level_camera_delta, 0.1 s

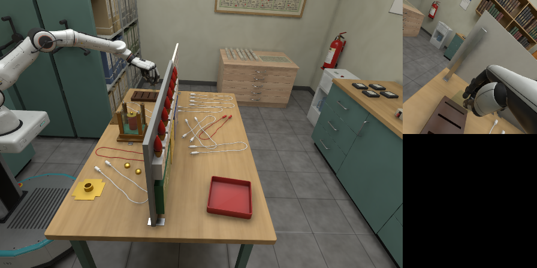R -294 637 1496, 24 97 -3, 97 -24 3, 0, tips 22 56 176, 34 76 178, 9 76 178, -14 61 79, -31 59 72. Base. Camera 753, 3 57 82, 100 -6 0

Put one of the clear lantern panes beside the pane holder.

R502504500500500501500t501515495i498492497m499493497r500500500l501500501 B500500500
